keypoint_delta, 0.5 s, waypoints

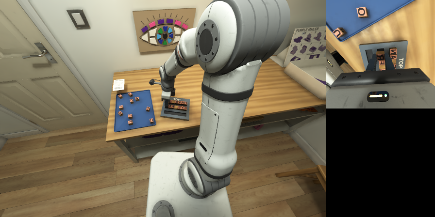R 23 551 456, 0 100 1, 17 -1 99, 23. Camera 620, 0 80 59, 100 0 0

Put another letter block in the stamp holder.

R499515501506499521497500476
